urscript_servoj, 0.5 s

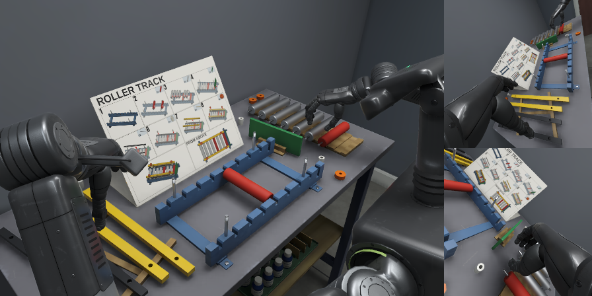R joints 118 89 -85 126 88 -57 17, 467 -316 114, 22 8 -97, 89 39 23, 38, tips 15 21 125, 21 73 125, 4 74 126, -13 73 122, -28 76 109. L joints 124 74 -62 85 119 -97 -24, 447 392 284, 11 -13 -99, -63 76 -17, 96, tips 15 12 123, 21 -106 124, 4 -106 125, -13 -107 122, -28 -104 102. Torso joints 143. Base. Camera 1 607 693, 57 -60 -56, -72 -70 2
servoj([2.0613, 1.5593, -1.4893, 2.2002, 1.5287, -0.9989, 0.3005]) # right
rq_move(154) # right
set_thumb([0.015, 0.021, 0.125]) # right
set_index([0.021, 0.073, 0.125]) # right
set_middle([0.004, 0.074, 0.126]) # right
set_ring([-0.013, 0.073, 0.122]) # right
set_little([-0.028, 0.076, 0.109]) # right
servoj([2.1615, 1.2983, -1.0844, 1.4876, 2.0751, -1.6873, -0.4164]) # left
rq_move(0) # left
set_thumb([0.015, 0.012, 0.123]) # left
set_index([0.021, -0.106, 0.124]) # left
set_middle([0.004, -0.106, 0.125]) # left
set_ring([-0.013, -0.107, 0.122]) # left
set_little([-0.028, -0.104, 0.102]) # left
set_torso([0.143])
set_base([0.000, 0.000, 0.0000])

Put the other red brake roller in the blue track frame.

servoj([2.0194, 1.7458, -1.5346, 2.1657, 1.3065, -0.9684, 0.4727]) # right
rq_move(155) # right
set_thumb([0.015, 0.020, 0.125]) # right
servoj([2.1646, 1.2968, -1.0831, 1.4863, 2.0744, -1.6900, -0.4150]) # left
set_base([0.000, 0.000, 0.0002])
